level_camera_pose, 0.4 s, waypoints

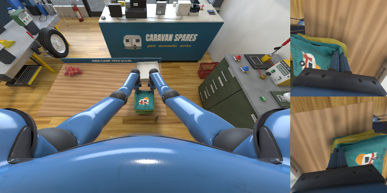R 70 821 495, 0 98 -19, 1 -19 -98, 4. L -79 822 494, 0 98 -19, 0 19 98, 6. Base. Head 0 62. Camera 935, 0 88 47, 100 0 0
R518705374500598481501481402004 L480705373500598481500519598006 B500500500 E500500

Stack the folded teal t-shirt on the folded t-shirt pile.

R518706375500598481501481402022 L480706375500598481500519598022
